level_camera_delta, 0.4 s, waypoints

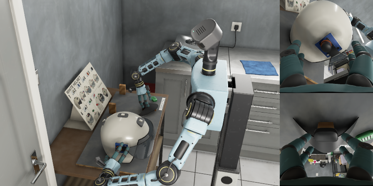R 54 1119 1722, 34 94 -7, 21 0 98, 68, tips 19 -42 131, 19 42 131, -19 42 131, -19 -41 131. L -106 1049 1144, 22 0 97, 61 -78 -14, 112, tips 19 66 131, 19 -66 131, -19 -66 131, -19 66 131. Base. Camera 1189, 0 52 85, 100 -1 0

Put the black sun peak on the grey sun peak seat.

R500507499500500500501t500500500i500500500m500499500r500500500 L500500500t500499501i500500500m500500500r500500500 B500500500
